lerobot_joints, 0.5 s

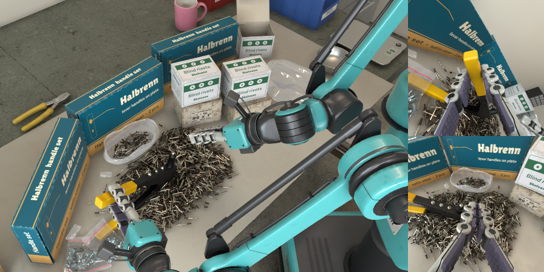R joints -31 30 146 -50 66 88, 608 -41 134, 70 -39 -59, -61 -76 -23, 2. L joints 14 68 139 82 74 -17, 783 111 105, 49 -86 -13, -23 -27 93, 21. Torso joints 28. Camera 631 620 870, -4 -67 -74, -100 1 4
{"right_j1.pos": -30.8, "right_j2.pos": 30.4, "right_j3.pos": 146.2, "right_j4.pos": -49.7, "right_j5.pos": 66.0, "right_j6.pos": 87.6, "right_grip.pos": 1, "left_j1.pos": 13.7, "left_j2.pos": 67.9, "left_j3.pos": 138.5, "left_j4.pos": 82.1, "left_j5.pos": 74.2, "left_j6.pos": -17.5, "left_grip.pos": 18, "t1.pos": 27.7}

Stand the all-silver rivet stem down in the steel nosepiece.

{"right_j1.pos": -32.5, "right_j2.pos": 40.6, "right_j3.pos": 154.3, "right_j4.pos": -64.1, "right_j5.pos": 62.4, "right_j6.pos": 102.3, "right_grip.pos": 0, "left_j1.pos": 13.7, "left_j2.pos": 67.9, "left_j3.pos": 138.5, "left_j4.pos": 82.0, "left_j5.pos": 74.3, "left_j6.pos": -17.5, "left_grip.pos": 0, "t1.pos": 27.8}
